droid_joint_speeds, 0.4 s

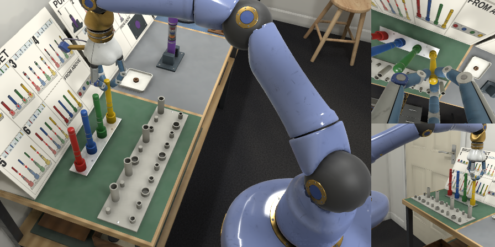R joints -136 -60 -120 60 -49 83 104, 623 -185 160, 0 0 -100, -15 -99 0, 11, tips 0 -13 146, 14 4 146, -10 9 145. Torso joints 533. Base. Camera 257 420 801, 15 -64 -75, -95 -31 7

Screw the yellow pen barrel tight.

[-0.01, 0.04, -0.07, 0.02, 0.06, -0.03, 0.49, 1.00, 0.000, 0.000, 0.000, -0.002, 0.005, 0.000, -0.001, -0.004, 0.000, 0.000, 0.000, 0.000, 0.000]
